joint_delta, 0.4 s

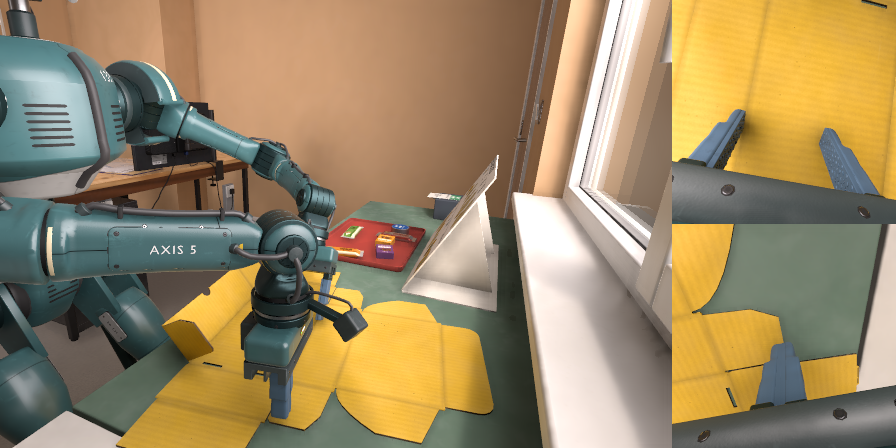R joints 71 25 -81 65 72 -86 34, 565 -176 31, 0 -5 -100, 10 -99 5, 0. L joints 60 32 -77 85 85 -62 -44, 493 58 18, 2 -48 -88, -100 -2 -1, 75. Torso joints 353. Base. Camera 722 -514 380, -26 92 -30, 96 28 3

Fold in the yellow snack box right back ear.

R485477497426491527478500 L491496491497485511503501 T499 B500500500
